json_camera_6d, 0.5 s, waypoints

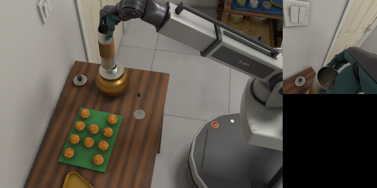R -131 -231 1217, -31 64 70, -31 -77 56, 49, tips 15 14 122, 24 77 123, 6 77 123, -8 28 65, -17 31 57. Camera 1219, 0 -58 -81
{"arm": {"position": [-0.131, -0.231, 1.217], "rotation": [-0.899, 0.046, -0.435, -0.311, -0.767, 0.561], "gripper": 0.049, "thumb": [0.015, 0.014, 0.122], "index": [0.024, 0.077, 0.123], "middle": [0.006, 0.077, 0.123], "ring": [-0.008, 0.028, 0.065], "little": [-0.017, 0.031, 0.057]}}

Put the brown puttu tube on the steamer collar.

{"arm": {"position": [-0.125, -0.235, 1.249], "rotation": [-0.904, 0.037, -0.426, -0.294, -0.777, 0.556], "gripper": 0.034, "thumb": [0.017, 0.045, 0.113], "index": [0.023, 0.061, 0.120], "middle": [0.006, 0.059, 0.117], "ring": [-0.009, 0.028, 0.063], "little": [-0.016, 0.031, 0.057]}}
